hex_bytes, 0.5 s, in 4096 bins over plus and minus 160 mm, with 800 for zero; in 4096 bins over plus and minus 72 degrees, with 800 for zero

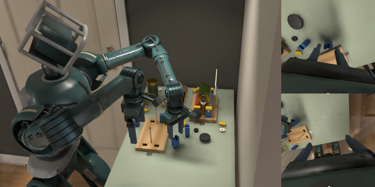R -72 686 861, 0 100 0, -23 0 -97, 110. L 71 872 1045, -1 100 1, -81 0 -59, 46. Base. Camera 957, -5 53 85, 100 9 0

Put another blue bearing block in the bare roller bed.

8008008008008008000008058048B77FF803804947800800800
